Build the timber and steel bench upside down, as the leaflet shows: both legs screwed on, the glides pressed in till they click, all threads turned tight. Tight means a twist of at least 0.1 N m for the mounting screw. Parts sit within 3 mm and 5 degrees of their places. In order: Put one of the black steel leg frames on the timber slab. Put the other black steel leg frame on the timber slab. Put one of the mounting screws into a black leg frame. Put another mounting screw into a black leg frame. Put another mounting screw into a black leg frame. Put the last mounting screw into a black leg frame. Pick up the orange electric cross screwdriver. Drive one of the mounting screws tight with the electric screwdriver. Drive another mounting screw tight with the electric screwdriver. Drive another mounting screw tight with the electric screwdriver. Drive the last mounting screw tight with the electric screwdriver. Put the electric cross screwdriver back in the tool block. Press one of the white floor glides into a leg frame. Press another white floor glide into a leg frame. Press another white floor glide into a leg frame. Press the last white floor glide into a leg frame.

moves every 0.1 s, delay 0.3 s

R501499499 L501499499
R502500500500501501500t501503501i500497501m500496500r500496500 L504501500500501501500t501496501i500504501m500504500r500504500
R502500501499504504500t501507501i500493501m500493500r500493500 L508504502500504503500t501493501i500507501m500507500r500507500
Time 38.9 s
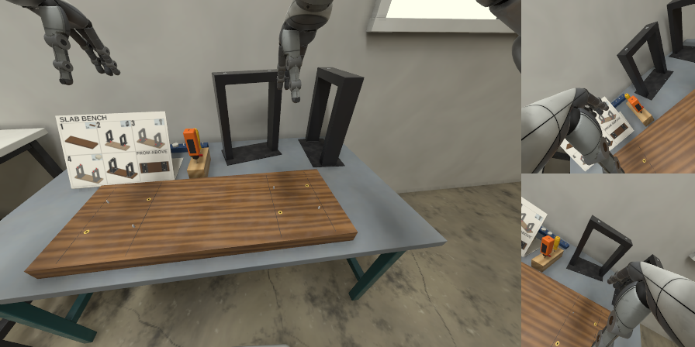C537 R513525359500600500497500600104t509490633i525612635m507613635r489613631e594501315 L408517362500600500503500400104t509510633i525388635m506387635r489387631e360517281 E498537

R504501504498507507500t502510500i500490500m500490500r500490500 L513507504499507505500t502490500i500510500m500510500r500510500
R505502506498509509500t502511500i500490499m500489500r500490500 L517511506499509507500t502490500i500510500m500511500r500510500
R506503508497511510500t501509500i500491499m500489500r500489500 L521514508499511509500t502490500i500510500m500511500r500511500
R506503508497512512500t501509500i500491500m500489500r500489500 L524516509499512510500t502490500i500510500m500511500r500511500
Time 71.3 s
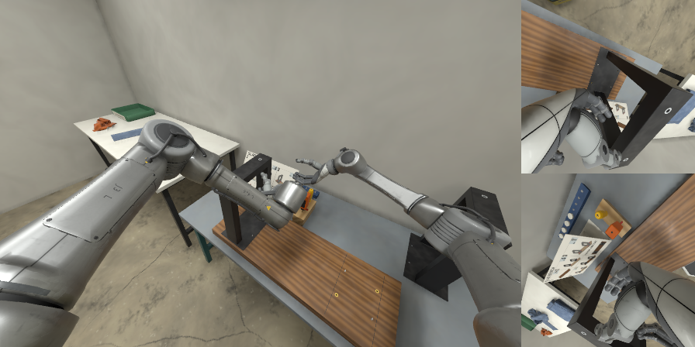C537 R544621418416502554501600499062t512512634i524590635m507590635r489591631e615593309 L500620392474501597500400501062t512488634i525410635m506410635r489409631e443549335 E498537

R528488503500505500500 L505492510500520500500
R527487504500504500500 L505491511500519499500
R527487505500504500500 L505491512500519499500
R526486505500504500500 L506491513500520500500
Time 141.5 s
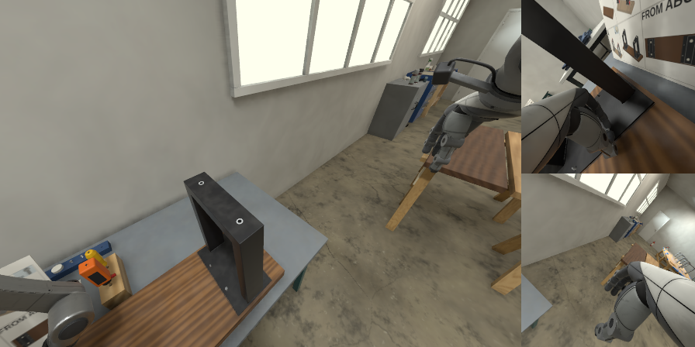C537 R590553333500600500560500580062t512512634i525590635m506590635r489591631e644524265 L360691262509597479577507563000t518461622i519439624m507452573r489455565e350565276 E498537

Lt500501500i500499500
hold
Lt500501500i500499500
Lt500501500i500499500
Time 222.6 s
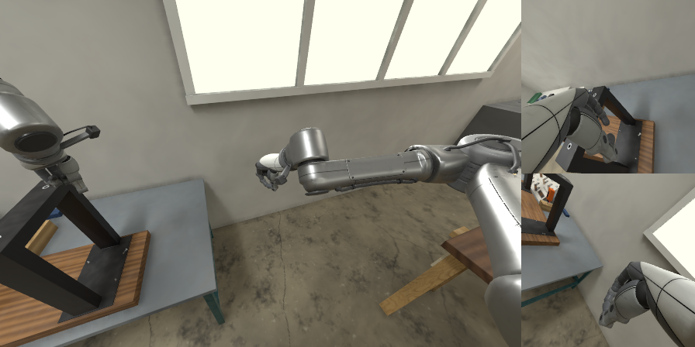C537 R504600364502599513430492571000t519544622i520557623m507547574r489545565e609552324 L373584343500600500587500450007t517466622i518432623m507453580r489456571e352518256 E498537

R498498499 L497502499 B500500500
R505493500 L495507497500499500500
R515486501500499500500 L494513494500498500500
R523478502 L490522492500497500500
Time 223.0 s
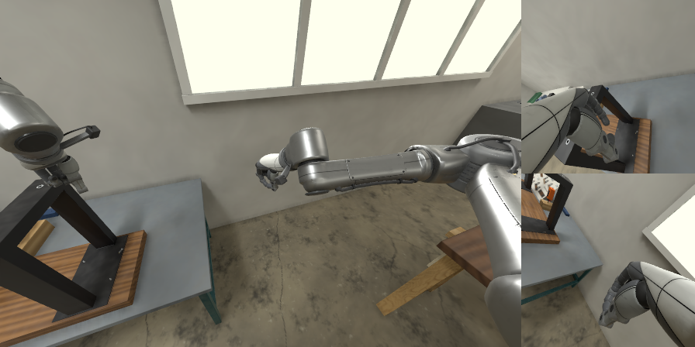C537 R504600364503599513430492571000t519544622i520557623m507547574r489545565e609552324 L374584343500600500587500450007t517466622i518432623m507453580r489456571e352518256 E498537

R527472502500498501500 L484531492501496500500
R531468500499498501500 L479539493501496500500
R535464497499498500500 L477543495500495500500
R537464492499498500500 L478545497500495500500
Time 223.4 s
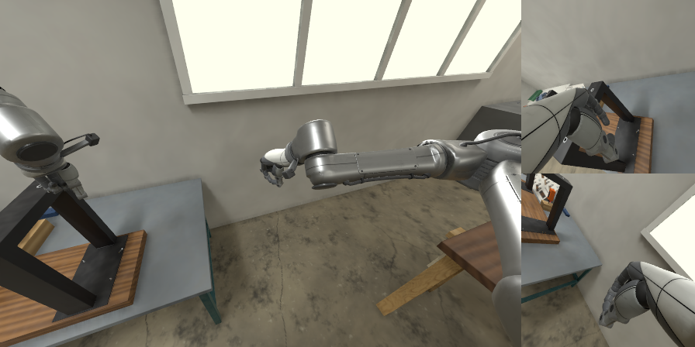C537 R510594364502599514429492570000t519544622i520557623m507547574r489545565e616546318 L369592342500600500588500453007t517466622i518432623m507453580r489456571e350521255 E498537

R538464489498498500500 L479546499501496501500
R538465486498498500500 L480545502501496501500e503506523
R538464484498498500500 L481545504501496500500e505507528
R538465482498498500500 L482544506501496500500
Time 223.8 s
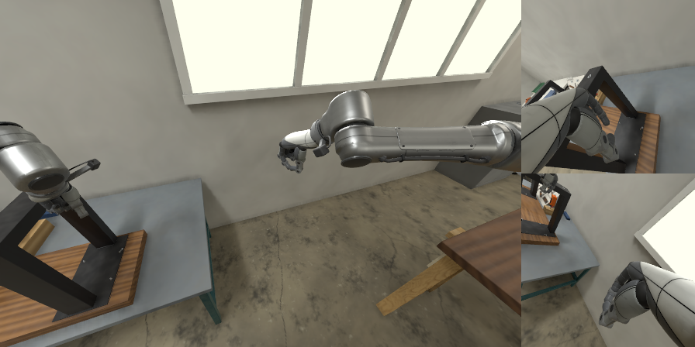C537 R525579363501599513427492568000t519544622i520557623m507547574r489545565e628535304 L360612340500600499591499459007t517466622i518432623m507453580r489456571e350525258 E498537

R536466481497498500500 L482544508501496501500
R535465480497498499500 L483544509500496501500
R536465480497498499500 L484545511501496500500
R535464480497498500500e509486467 L485545512501496500500
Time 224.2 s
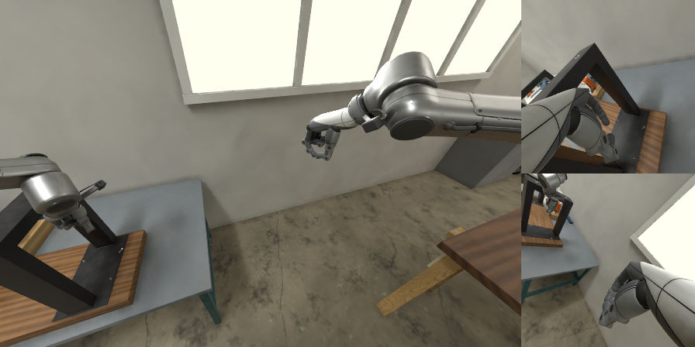C537 R541564356500599511425493566000t519544622i520557623m507547574r489545565e636526287 L351631343500600500594500465007t517466622i518432623m507453580r489456571e351529270 E498537

R535464481497499500500 L485544513501496500500
R535462482497499500500 L486545514501495501500
R534462484496499500500 L487545514501495501500
R532460487496499499500 L488545515501494501500e516537531
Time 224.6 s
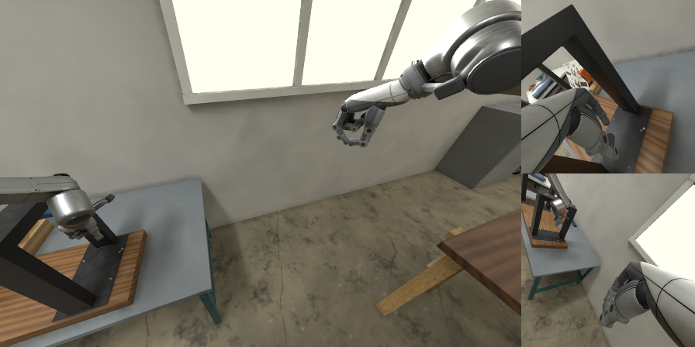C537 R555550348500600508423495564000t519544622i520557623m507547574r489545565e641521272 L344651348501600499596499471007t517466622i518432623m507453580r489456571e355539283 E498537

R531460490496499499500 L489544516501494500500e517539529
R527463493496499500500t500501499 L491539514501494500500
R522468496497499500500 L493532511501495501500
R516475497 L496522509501496501500
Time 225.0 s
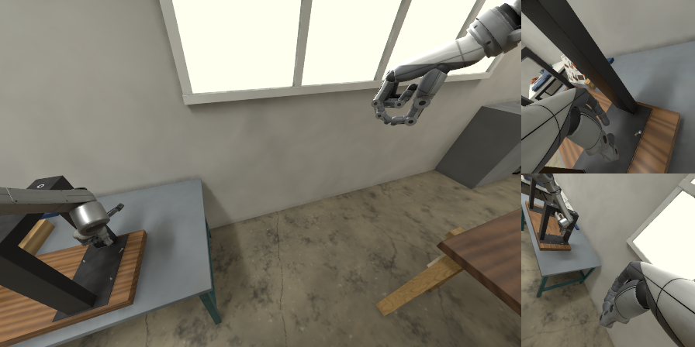C537 R569533342500600504422497563000t519544622i520557623m507547574r489545565e642519265 L338671354501600499598499479007t517466622i518432623m507453580r489456571e361555296 E498537

R511483498498500499500t500502500 L498515506501497500500
R506491499 L499507503
hold
hold
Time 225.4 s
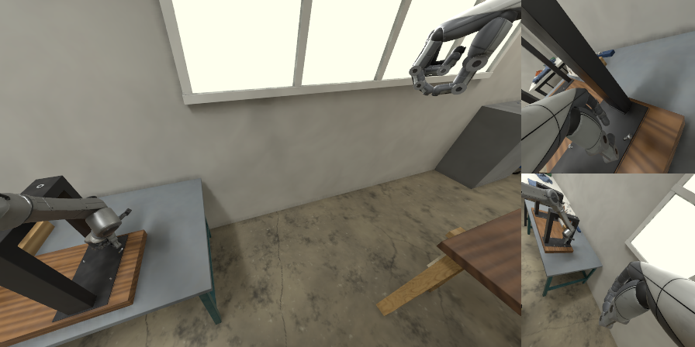C537 R577521340499600501421499562000t518543621i520556623m507547574r489545565e641517266 L335684358501600499599499486007t517466622i518432623m507453580r489456571e365567301 E498537

R500500498
hold
hold
hold
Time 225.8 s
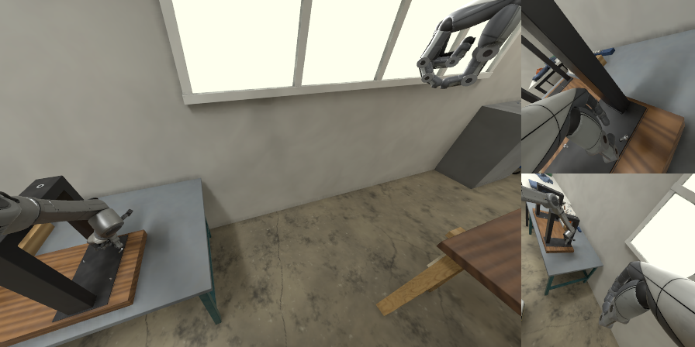C537 R578520340500600500421500562000t518543622i520556623m507547574r489545565e641517266 L334686359501600500599499486007t517466622i518432623m507453580r489456571e365567301 E498537

L500499500
hold
R500500498
L500498499
hold
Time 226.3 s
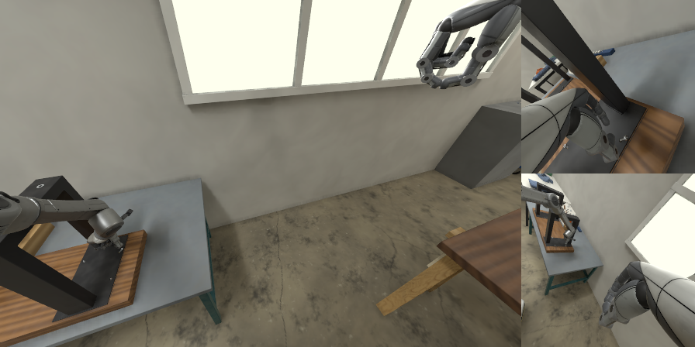C537 R578520340500600500421500562000t518543622i520556623m507547574r489545565e641517266 L334686359501600500599499486007t517466622i518432623m507453580r489456571e365568301 E498537

L500500499
L501504498
L501508498501500501500
L501511499
L502514498
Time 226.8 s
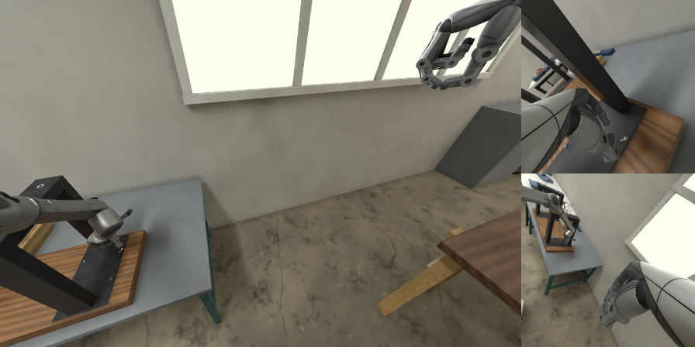C537 R578520340500600500421500562000t518543622i520556623m507547574r489545565e641517266 L334686359501600500599499486007t517466622i518432623m507453580r489456571e366568301 E498537

L502517498
L502515498
L501512498
L500508499
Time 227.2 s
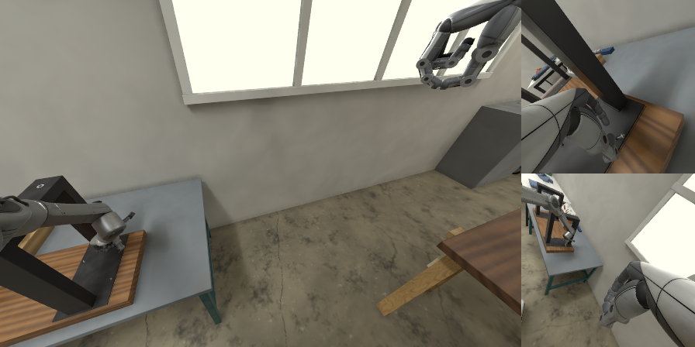C537 R578520340500600500422500562000t518543622i520556623m507547574r489545565e641517266 L335692359500600500599500486007t517466622i518432623m507453580r489456571e368574302 E498537

L501505499
L500503499
hold
hold
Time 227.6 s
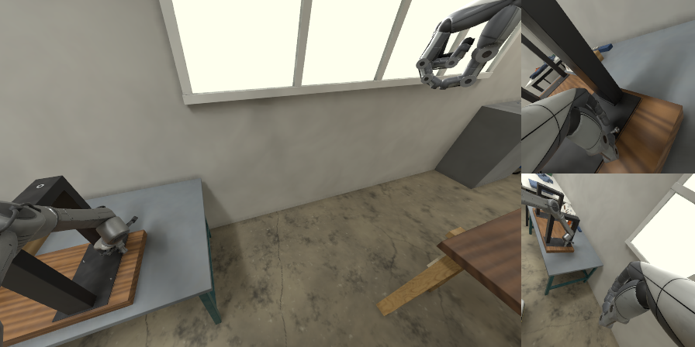C537 R578520340500600500421500562000t518543622i520556623m507547574r489545565e641517266 L335697359500600500599500486007t517466622i518432623m507453580r489456571e369578303 E498537

Rt500502499
hold
hold
L501499499
hold
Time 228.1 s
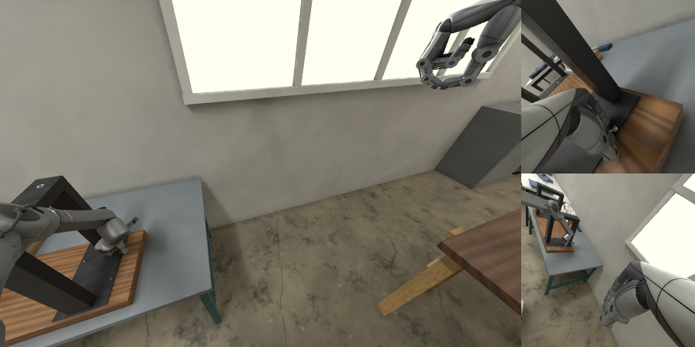C537 R578520340500600500421500562000t519543622i520556623m507547574r489545565e641517266 L335698359500600501599500486007t517466622i518432623m507453580r489456571e369578303 E498537

hold
Rt500502499
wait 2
Lt500498500i500503500
Lt500496500i500504500
Li500504500
Lt501496500i501504500
Lt501496500i501504500
Lt501496500i501505500
Lt501496500i500505500
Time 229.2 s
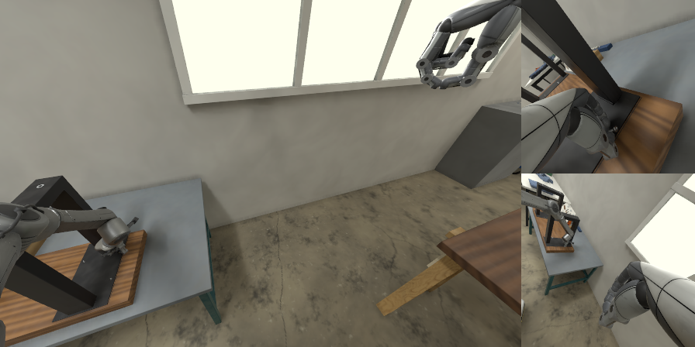C537 R578520340500600500421500562000t519543622i520556623m507547574r489545565e641517266 L335698359500600501599500486001t518462622i519436624m507453580r489456571e369578303 E498537

Lt501496500i500505500
Lt500496500i500505500
L500499499t500499500i500501499
L500500499t500497499i501503498m500500499r500500498
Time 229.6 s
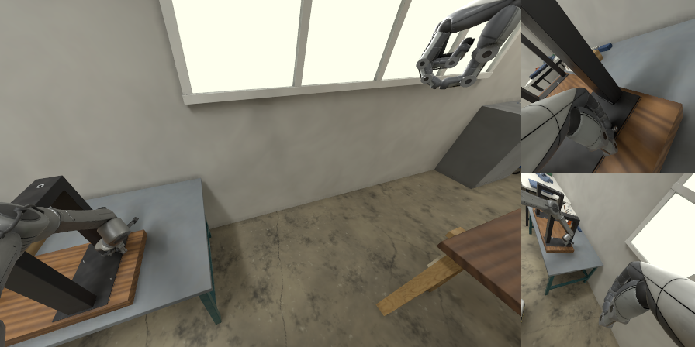C537 R578520340500600500421500562000t519543622i520556623m507547574r489545565e641517266 L335698359500600501599500486000t518457622i519442624m507453580r489456571e369578303 E498537

Lt500495498i501505497m500500496r500500497
Lr500500497
R500499499 Lt501494498m500500497r500500497
Lm500500497r500500497
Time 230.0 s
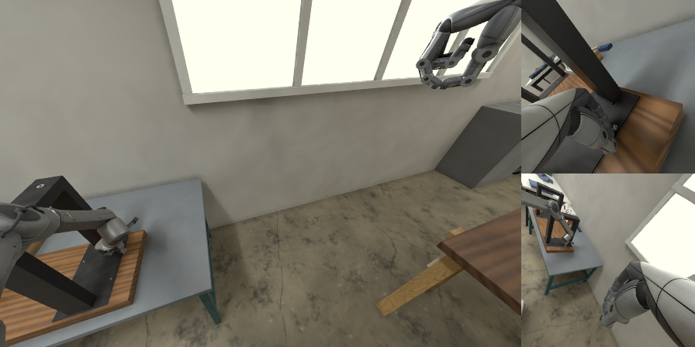C537 R578520340500600500421500562000t519543622i520556623m507547574r489545565e641517266 L335698359500600501599500486000t518457622i520443623m507453578r489456570e369578303 E498537

L500499499m500500497r500500497
L500497499m500500497r500500497
L500496499m500500497r500499497
L501494499
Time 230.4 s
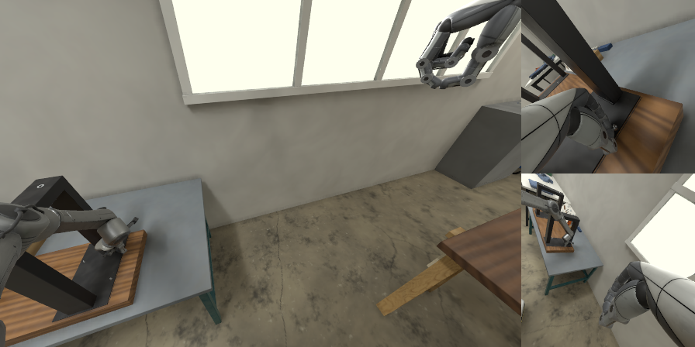C537 R578520340500600500422500562000t519543622i520556623m507547574r489545565e641517267 L335698359500600501599500486000t518457622i520443623m507453574r489456566e369578303 E498537

L501491499i501506498m500500497r500499497
L500488498t500495498m500500497
L500488498t500495498m500499497r500499498
L501489499t500494498r500499499
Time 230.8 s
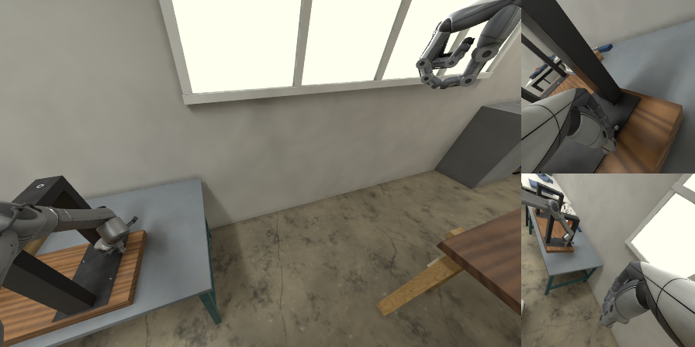C537 R578520340500600500421500562000t519543622i520556623m507547574r489545565e641517266 L335695359500600501599500486000t519455622i520444623m507453571r489455563e369576302 E498537

L500491499t500494498m500499499r500499499
L500493499
Li501506497
L501497500t500497499i500503499m500500501r500500501
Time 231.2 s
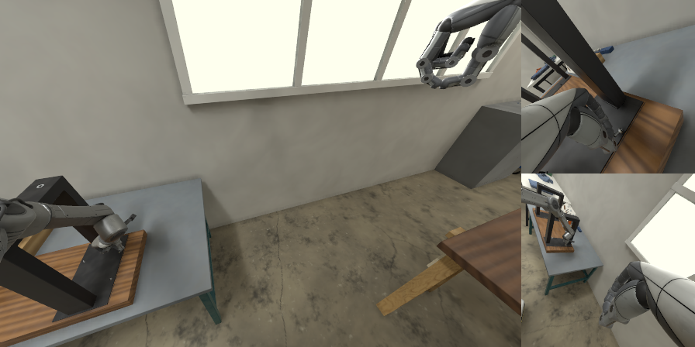C537 R578520340500600500421500562000t519543622i520556623m507547574r489545565e641517266 L335691359500600501599500486000t519456622i520444624m507452568r489454560e367572302 E498537

Li501502499m500500503r500501503
Lt501498499m500501504
Lm500501504r500501503
L501500500t500499499i500501499r500501502
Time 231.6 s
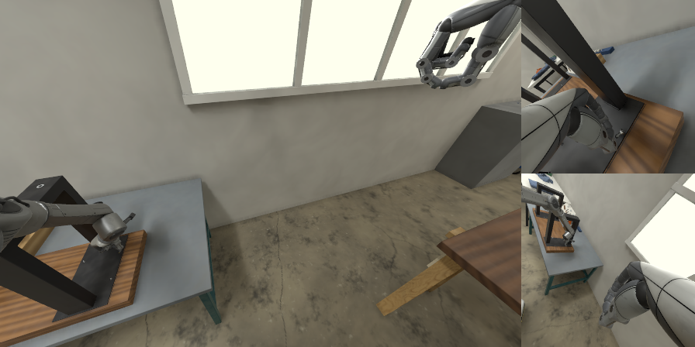C537 R578520340500600500421500562000t519543622i520556623m507547574r489545565e641517266 L335690359500600501599500486000t519456623i519444624m507452569r489454561e367571302 E498537

L501501502t499505500i499495500m500500504r500501504
Rt500503500 L501502504t498511500i498488500m499500506r500501506
L501501504t498513500i498487500m499500506r500501506
L501501502t499509500m500501504
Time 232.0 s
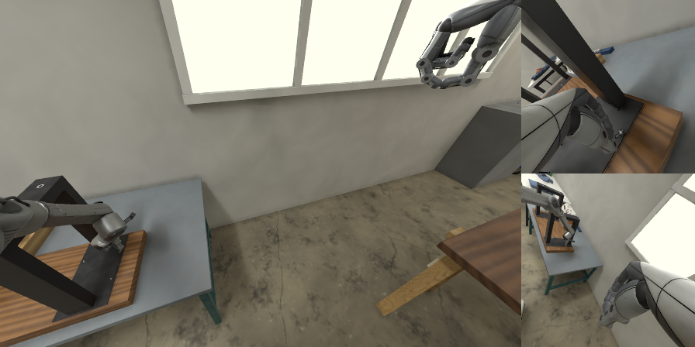C537 R578520340500600500421500562000t519543622i520556623m507547574r489545565e641517266 L335691359500600501599500486000t518457622i520442624m507453573r489456565e367572302 E498537

L501500502i499496500m500500502r500500502
L501500502500500500500t500501500
L501500501
Rt500502499 L501500500
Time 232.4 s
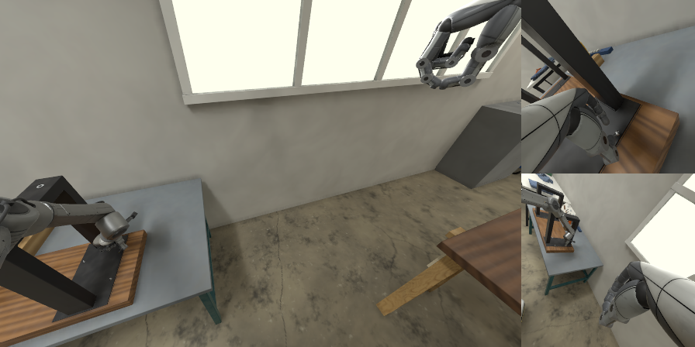C537 R578520340500600500421500562000t519544622i520557623m507547574r489545565e641517266 L335691361500600501599500486011t516469622i518429624m507454579r489457571e368574303 E498537

hold
hold
L500499499
hold
L500500499
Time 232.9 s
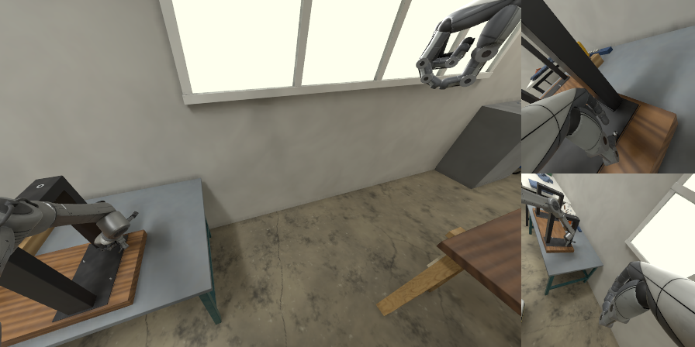C537 R578520340500600500421500562000t519544622i520557623m507547574r489545565e641517266 L336692362500600500599500486012t516469622i518429624m507453580r489456571e369574303 E498537

L500503499
L501506499
L501508499
L500508499500500500500
L500506499
L501504499t500499500
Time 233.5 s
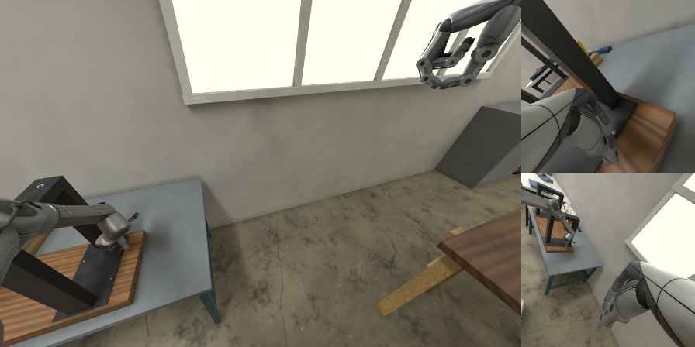C537 R578520340500600500421500562000t519544622i520557623m507547574r489545565e641517266 L336695362500600500599500486012t516469622i518429624m507453580r489456571e370577303 E498537

Rt500501499 L500502499
L500501499
hold
hold
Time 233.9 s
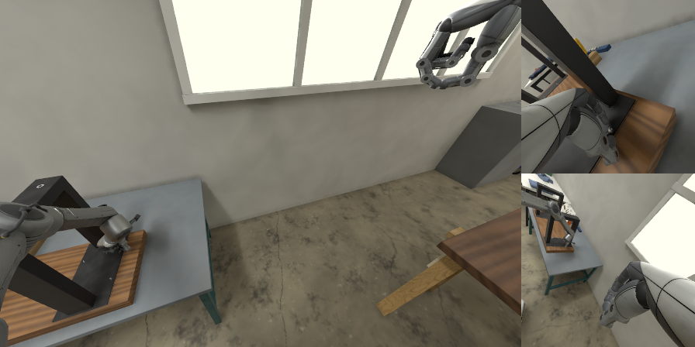C537 R578520340500600500421500562000t519544622i520557623m507547574r489545565e641517266 L336697362500600500599500486011t516469622i518429624m507453580r489456571e371579304 E498537

hold
Lt500496500i500503500
Rt500502499 Lt501495500i501504500
Lt501495500i501504500
Lt501495500i501505500
Lt501495500i500504500
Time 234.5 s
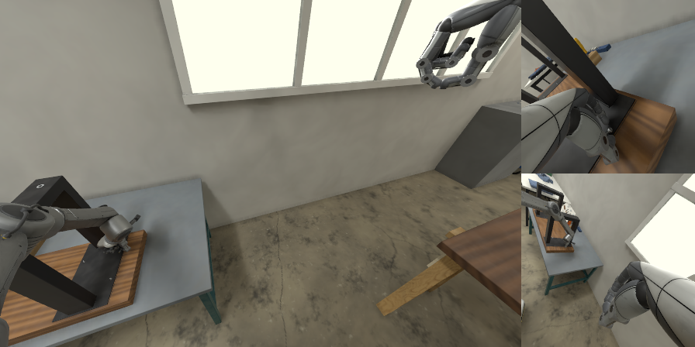C537 R578520340500600500421500562000t519543622i520557623m507547574r489545565e641517266 L336697362500600500599500486009t517467622i518430624m507453580r489456571e371580304 E498537

Lt501495500i500504500
Lt501495500i500505500
Lt501495500
Lt500498499i500502498
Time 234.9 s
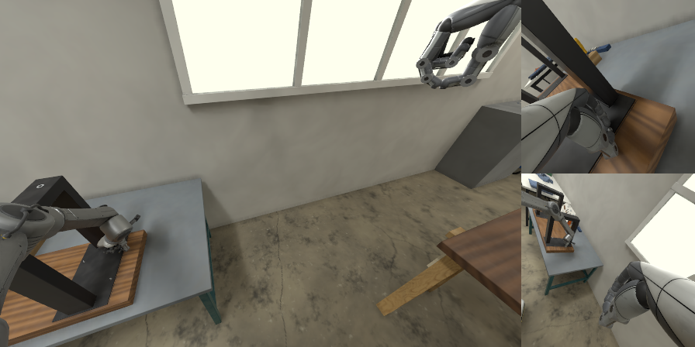C537 R578520340500600500421500562000t519543622i520557623m507547574r489545565e641517266 L336697362500600500599500486000t518460622i519435624m507453580r489456571e371580304 E498537

Lt500497498i501504497m500500497r500500497
L500499499t500497498
L500497499t501496499i501505499m500500496r500500497
L500495499m500500497r500500497
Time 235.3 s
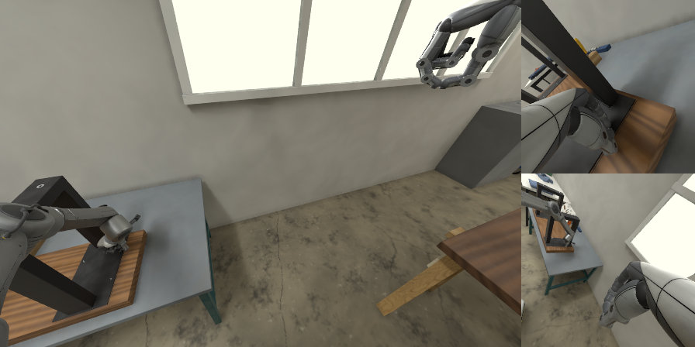C537 R578520340500600500421500562000t519543622i520557623m507547574r489545565e641517266 L336697362500600500599500486000t518458623i519437624m507453580r489456571e371580304 E498537

L500494499m500500497r500500497
Rt500502500 L500493499i500502499m500500497r500499497
L501493499
L501495499
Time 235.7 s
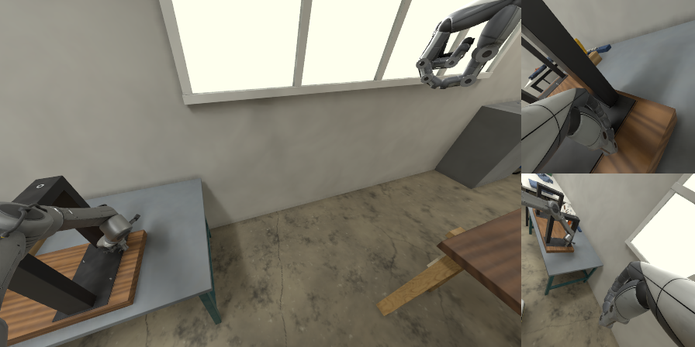C537 R578520340500600500421500562000t519543622i520557623m507547574r489545565e641517266 L336696362500600500599500486000t518458623i519439624m507453575r489456567e370578303 E498537

hold
L500498499m500500501
hold
hold
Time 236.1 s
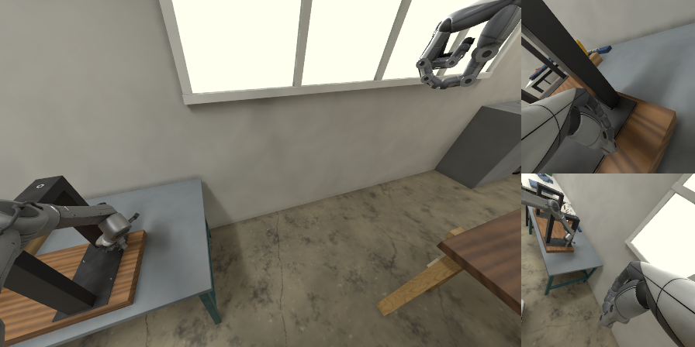C537 R578520340500600500421500562000t518543622i520557623m507547574r489545565e641517266 L336694362500600500599500486000t518457622i519438624m507453572r489455565e370577303 E498537

L503499500
L505499500
L508499501
L510499502
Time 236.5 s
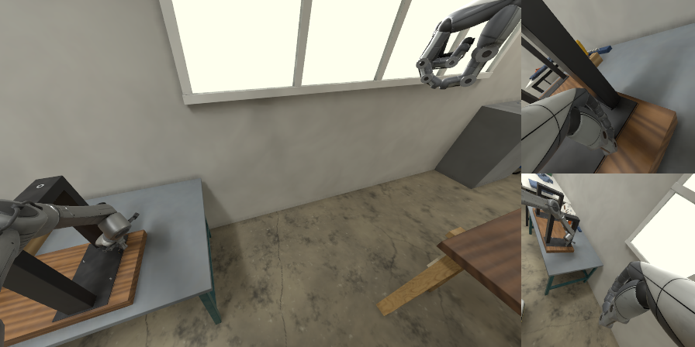C537 R578520340500600500421500562000t518543622i520557623m507547574r489545565e641517266 L336694362500600500599500486000t518457622i519438624m507453573r489455565e370576303 E498537

L513500503
L515500503
L515501503
L513503503
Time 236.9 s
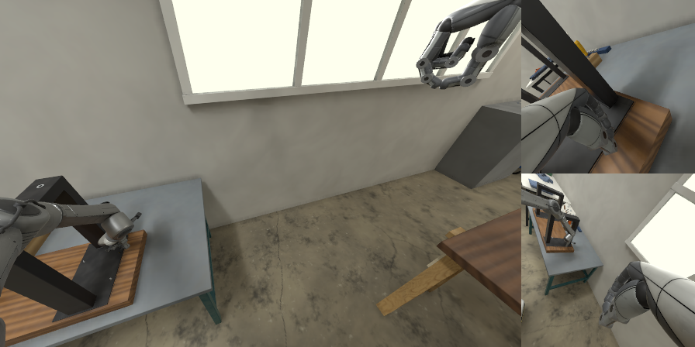C537 R578520340500600500421500562000t518543622i520557623m507547574r489545565e641517266 L339694363500600500599500486000t518457622i519438624m507453573r489455565e371576305 E498537

L509505502
Rt500503499 L504505500
L501503499
L500502499
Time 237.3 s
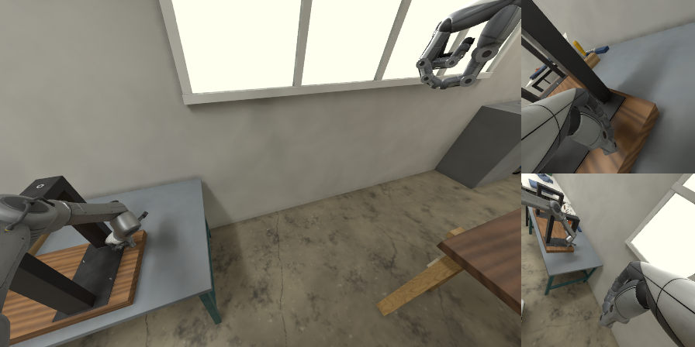C537 R578520340500600500421500562000t518543622i520557623m507547574r489545565e641517266 L345695365500600500599500486000t518457622i519438624m507453573r489455565e373577307 E498537

L500501499
L500501499
hold
hold
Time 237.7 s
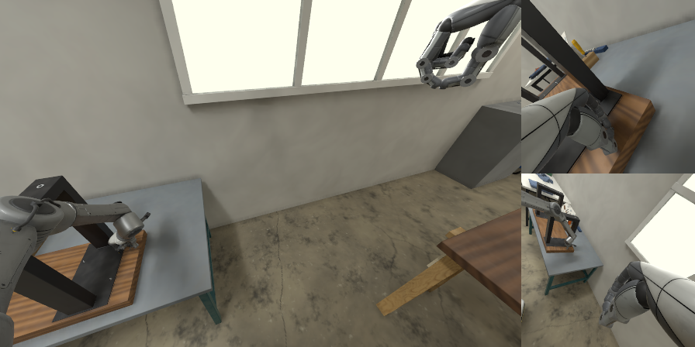C537 R578520340500600500421500562000t519544622i520557623m507547574r489545565e641517266 L345697365500600500599500486000t518457622i519438624m507453573r489455565e374579307 E498537

Rt500502499
hold
Lt500498499
Lt500499500i500501500
Lt500501500i500499500
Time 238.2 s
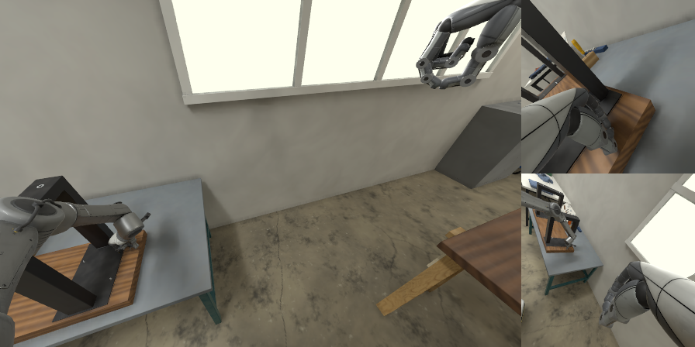C537 R578520340500600500421500562000t519544622i520557623m507547574r489545565e641517266 L345697365500600500599500486000t518457622i519438624m507453573r489455565e374579307 E498537

hold
Lt500501500i500498500
Lt500502500
Lt499503500i499497500
Lt499508500i499494500m500500502r500501502
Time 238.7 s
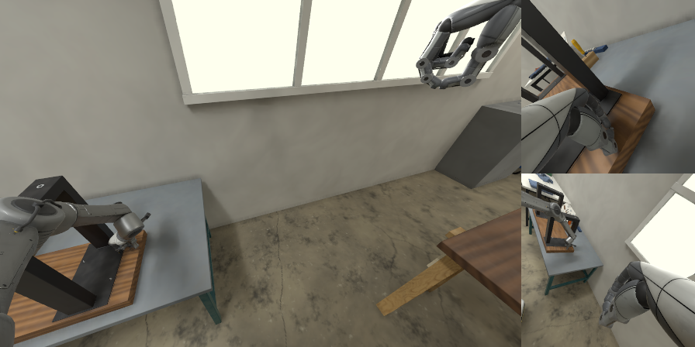C537 R578520340500600500421500562000t519544622i520557623m507547574r489545565e641517266 L345698365500600500599500486000t518458622i519437624m507453573r489455565e374579307 E498537

Lt499508500m500501503r500501504
Li500497500m500501504r500501505
Lm500501503r500500504
Lm500499503
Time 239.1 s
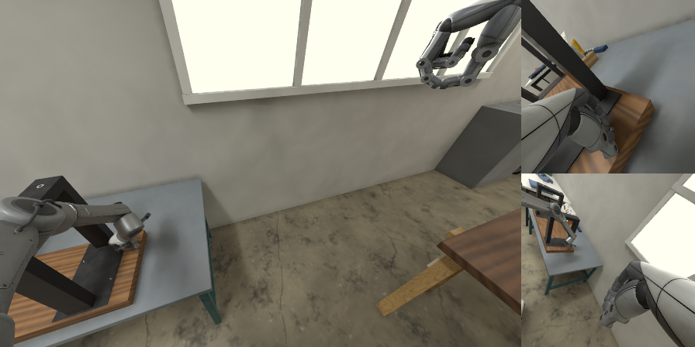C537 R578520340500600500421500562000t519544622i520557623m507547574r489545565e641517266 L345698365500600500599500486006t517465622i518432624m507453575r489456567e374579307 E498537

Lm500499503
Lm500499502r500500501
hold
hold
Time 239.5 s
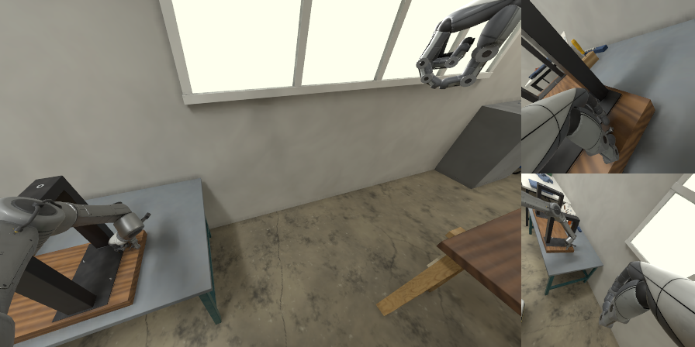C537 R578520340500600500421500562000t519544622i520557623m507547574r489545565e641517266 L345698365500600500599500486009t517467622i518431624m507453579r489456570e374579307 E498537

L500500497
L500500496
L499500494
L499501494
L499501495
